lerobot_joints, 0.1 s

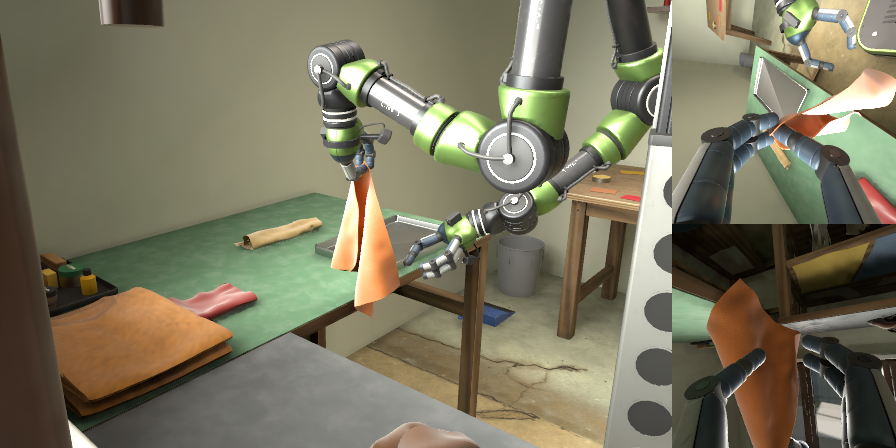R joints -39 -29 85 -120 -25 24, 328 -16 87, 46 77 -44, -86 51 0, 40, tips 0 -29 145, 12 28 147, -12 28 147. L joints -8 -4 120 9 -113 -73, 424 55 292, 7 -74 -66, -7 66 -75, 0, tips 0 -3 142, 12 -14 145, -12 -16 146. Torso joints 775. Base. Camera -74 1053 534, 46 -83 -30, -87 -48 -1
{"right_j1.pos": -39.3, "right_j2.pos": -29.5, "right_j3.pos": 84.8, "right_j4.pos": -120.1, "right_j5.pos": -25.3, "right_j6.pos": 23.6, "right_grip.pos": 31, "right_thumb_x.pos": 0.0, "right_thumb_y.pos": -28.9, "right_thumb_z.pos": 145.3, "right_index_x.pos": 11.5, "right_index_y.pos": 27.7, "right_index_z.pos": 146.6, "right_middle_x.pos": -11.5, "right_middle_y.pos": 28.1, "right_middle_z.pos": 146.7, "left_j1.pos": -8.0, "left_j2.pos": -4.3, "left_j3.pos": 120.0, "left_j4.pos": 8.9, "left_j5.pos": -113.4, "left_j6.pos": -72.7, "left_grip.pos": 0, "left_thumb_x.pos": 0.0, "left_thumb_y.pos": -2.8, "left_thumb_z.pos": 141.6, "left_index_x.pos": 11.5, "left_index_y.pos": -14.0, "left_index_z.pos": 145.2, "left_middle_x.pos": -11.5, "left_middle_y.pos": -16.4, "left_middle_z.pos": 145.7, "t1.pos": 774.5, "forward.pos": 0.0, "left.pos": 0.0, "turn_left.pos": 0.0}

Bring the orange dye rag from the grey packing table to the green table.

{"right_j1.pos": -37.9, "right_j2.pos": -28.3, "right_j3.pos": 83.7, "right_j4.pos": -124.3, "right_j5.pos": -23.9, "right_j6.pos": 27.1, "right_grip.pos": 31, "right_thumb_x.pos": 0.0, "right_thumb_y.pos": -28.9, "right_thumb_z.pos": 145.3, "right_index_x.pos": 11.5, "right_index_y.pos": 27.8, "right_index_z.pos": 146.5, "right_middle_x.pos": -11.5, "right_middle_y.pos": 28.2, "right_middle_z.pos": 146.6, "left_j1.pos": -7.7, "left_j2.pos": -2.4, "left_j3.pos": 118.0, "left_j4.pos": 9.1, "left_j5.pos": -114.2, "left_j6.pos": -77.6, "left_grip.pos": 0, "left_thumb_x.pos": 0.0, "left_thumb_y.pos": -10.9, "left_thumb_z.pos": 137.0, "left_index_x.pos": 11.5, "left_index_y.pos": -5.7, "left_index_z.pos": 142.1, "left_middle_x.pos": -11.5, "left_middle_y.pos": -6.0, "left_middle_z.pos": 142.1, "t1.pos": 774.5, "forward.pos": 0.1, "left.pos": 0.0, "turn_left.pos": 0.0}
